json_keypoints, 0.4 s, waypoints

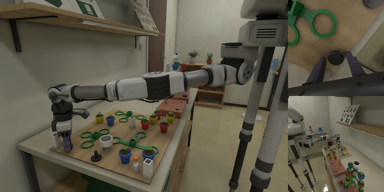R 844 344 34, 0 0 -100, -70 71 0, 48. Base. Camera 329 758 434, 37 -88 -30, -92 -39 1
{"arm": {"points": [844.1, 343.9, 154.0, 868.3, 319.9, 34.0, 820.5, 368.2, 33.9]}, "base": [0.0, 0.0, 0.000]}

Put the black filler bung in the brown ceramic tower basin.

{"arm": {"points": [844.0, 344.1, 156.1, 860.5, 327.8, 36.1, 828.1, 360.5, 36.1]}, "base": [-0.2, -0.2, 0.000]}
